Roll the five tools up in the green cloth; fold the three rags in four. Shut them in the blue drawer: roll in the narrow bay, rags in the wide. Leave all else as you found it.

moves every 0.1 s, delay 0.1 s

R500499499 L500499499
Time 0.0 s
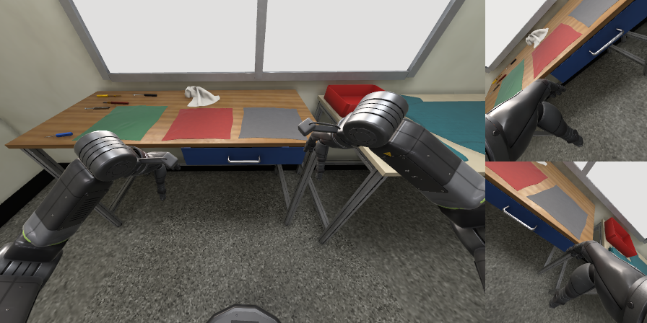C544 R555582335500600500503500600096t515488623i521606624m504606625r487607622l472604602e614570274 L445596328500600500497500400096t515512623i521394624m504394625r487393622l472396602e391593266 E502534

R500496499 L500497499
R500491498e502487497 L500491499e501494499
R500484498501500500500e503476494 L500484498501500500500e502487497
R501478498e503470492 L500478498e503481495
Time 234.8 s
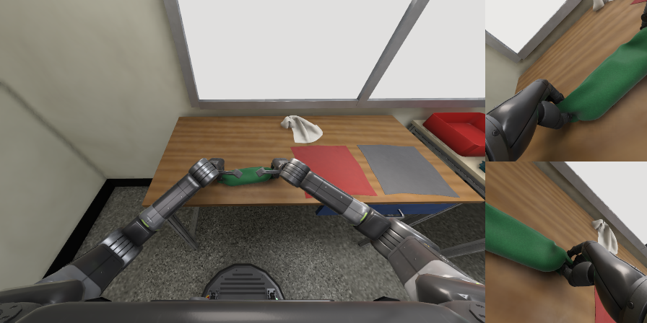C549 R538644352500600509499491600004t518550620i521589628m504549625r488572622l472575610e600607273 L478644351500600509494509401003t511464624i521449626m503444627r486446623l470445611e419617271 E500549

Rt499469501m500521499r500512499 Lt501529500i500473499m501476498r502483498l504481497
Rm500512498l500504499 Lt500514499i500486498r502491498l502489497
Lm500498499l501494498
Rm500504499r500501500l500501500
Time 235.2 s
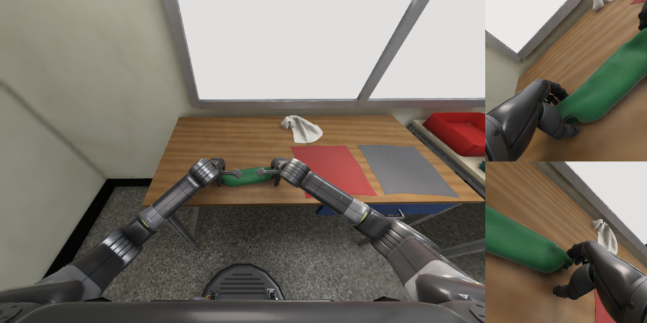C549 R538644352500600509499491600065t515507625i521589626m504585626r487589622l473591609e600607273 L478644351501600509494509401068t515495625i521414626m504411625r487414623l472413610e419617271 E500549

hold
hold
Lt500499500
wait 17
R501495499 L499495499
R502491499 L498491499
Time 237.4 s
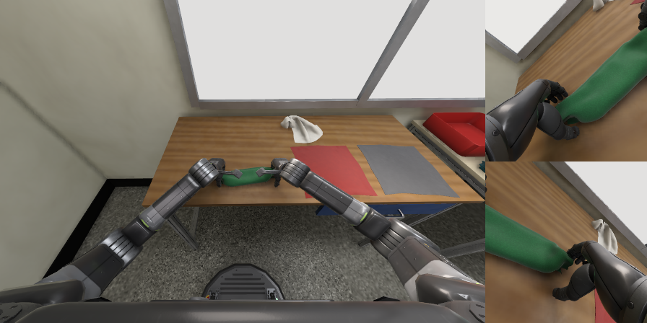C549 R538644352500600509499491600070t515504625i521590626m504589625r487590621l473591609e600607273 L478644351501600509494509401070t515495624i521411625m504411625r487411622l472410609e419617271 E500549

R503486500 L496486499
R504482499 L495482499
R505476497 L494477498
R504473495499500500500 L493474495499500500500
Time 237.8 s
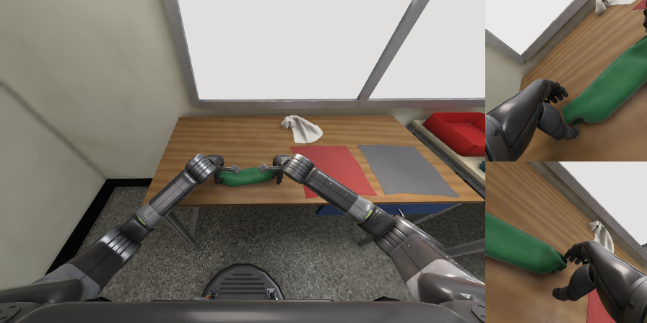C549 R540638352499600509499491600070t515504625i521589626m504589625r487590621l473591609e602605274 L477637351501600509494509401070t515495624i521411625m504411625r487411622l472410609e418616272 E500549

R500475490495499499500 L493475490495499500500
R497477486492498499500 L494477485492498500500
R495481485491498499500 L495482484491498501500
R495485486492498500500 L496486485492499501500
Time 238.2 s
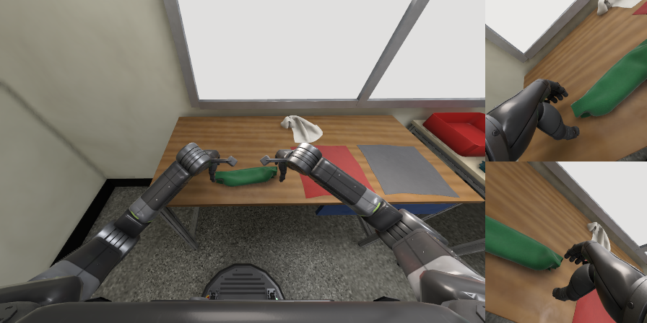C549 R540627346500600500497500600070t515504625i521590626m504589625r487590621l473591609e602601278 L474627346500600500496500400069t515495624i521411625m504411625r487411622l472410609e417613276 E500549

R496490489494499500500 L497490488494499500500
R497492492496499499500 L498492491496499500500
R498495495 L499496495
hold
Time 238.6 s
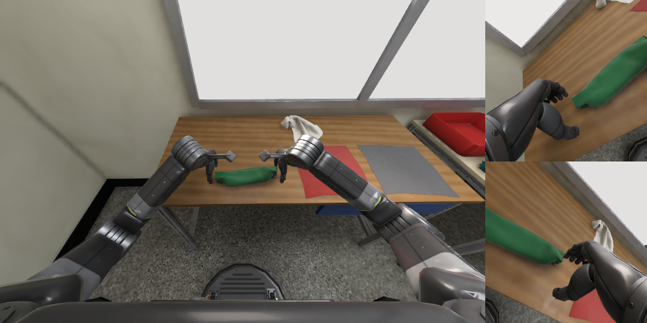C549 R538624343501600493496507600070t515504625i521590626m504589625r487590621l473591609e602600280 L473624342500600493497493400069t515495624i521411625m504411625r487411622l472410609e418612278 E500549

hold
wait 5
B500498500
L500499499 B500492500
B500484500
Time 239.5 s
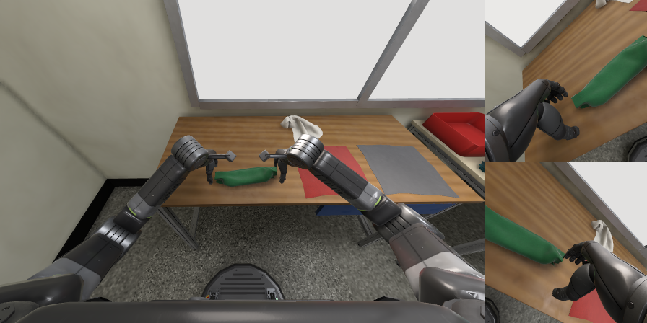C549 R539624343501600493496507600070t515504625i521590626m504589625r487590621l473591609e603600280 L474624342500600493497493400069t515495624i521411625m504411625r487411622l472410609e419612278 E500549

R503500499500500501500 B500475500
B500467500
B501460500
B501454501
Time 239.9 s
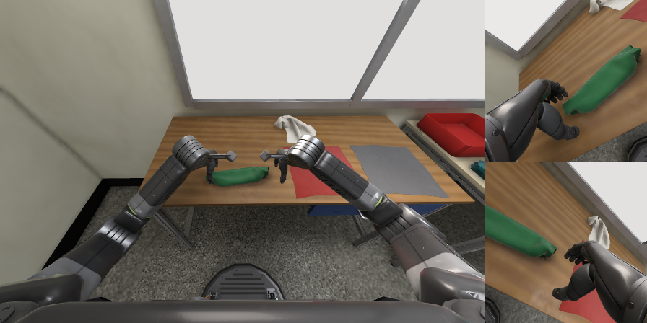C549 R539624343501600493495507600070t515504625i521590626m504589625r487590621l473591609e601600280 L474624342500600493497493400069t515495624i521411625m504411625r487411622l472410609e417612278 E500549

B500448501
B500443500
B501439500
B501438500
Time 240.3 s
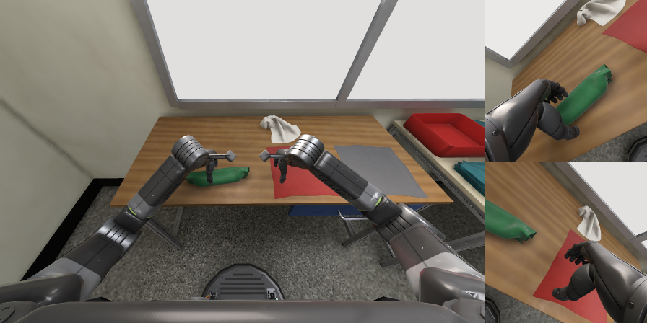C549 R539624343501600493495507600070t515504625i521589626m504589625r487590621l473591609e599600280 L474624342500600493497493400069t515495624i521411625m504411625r487411622l472410609e415612278 E500549

B500437500
B500435500
L500499499 B501437501
B501439501
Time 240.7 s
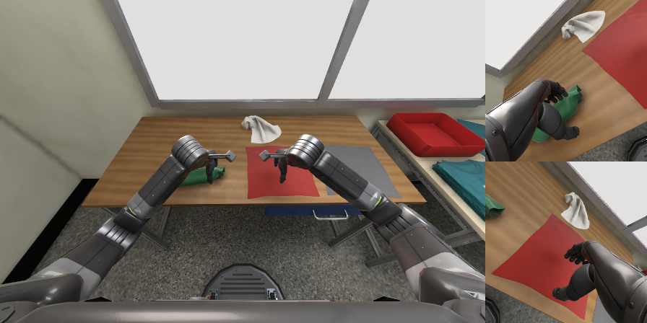C549 R538624343501600493495507600070t515504625i521589626m504589625r487590621l473591609e598600280 L473624342500600493497493400069t515495624i521411625m504411625r487411622l472410609e415612278 E500549

B501444500
B500448500
R497498499 B500453500
B500460500
